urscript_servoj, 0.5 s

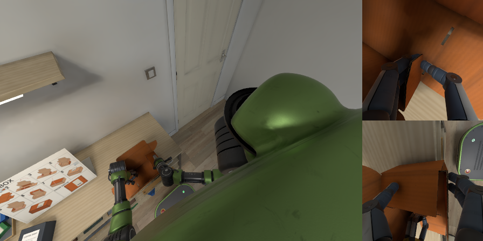R joints -47 -24 104 -60 -50 -101, 368 -74 881, 36 0 -93, -93 6 -36, 96, tips 0 -57 145, 12 55 146, -12 56 146. L joints -15 1 79 -14 -98 -53, 425 111 817, 4 -32 -95, -39 86 -31, 0, tips 0 3 142, 12 -11 147, -12 -11 146. Torso joints 776. Base. Camera 83 -48 1771, 44 -36 -82, -64 -77 0
servoj([-0.8154, -0.4244, 1.8184, -1.0501, -0.8695, -1.7614]) # right
rq_move(61) # right
set_thumb([0.000, -0.057, 0.145]) # right
set_index([0.012, 0.055, 0.146]) # right
set_middle([-0.012, 0.056, 0.146]) # right
servoj([-0.2594, 0.0261, 1.3736, -0.2431, -1.7060, -0.9284]) # left
rq_move(255) # left
set_thumb([0.000, 0.003, 0.142]) # left
set_index([0.012, -0.011, 0.147]) # left
set_middle([-0.012, -0.011, 0.146]) # left
set_torso([0.776])
set_base([0.000, 0.000, 0.0000])

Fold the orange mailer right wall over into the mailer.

servoj([-0.7313, -0.2386, 1.6798, -0.6776, -0.9937, -2.1501]) # right
rq_move(69) # right
set_thumb([0.000, -0.056, 0.145]) # right
set_middle([-0.012, 0.053, 0.147]) # right
servoj([-0.2620, 0.0396, 1.3274, -0.2384, -1.6911, -0.9252]) # left
set_thumb([0.000, 0.001, 0.142]) # left
set_index([0.012, -0.002, 0.144]) # left
set_middle([-0.012, -0.001, 0.144]) # left
set_torso([0.775])
set_base([0.000, 0.000, 0.0001])
